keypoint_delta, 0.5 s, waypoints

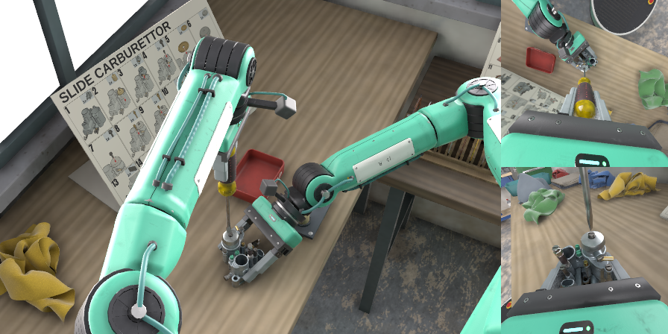R -33 1033 648, -72 47 -51, -58 1 82, 75. L -46 770 663, -2 100 0, -31 0 -95, 31. Base. Camera 1053, -1 76 65, 100 1 0

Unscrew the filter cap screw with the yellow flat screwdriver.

R500500500494500508505499492 L498502499501500546509500459 B500500500
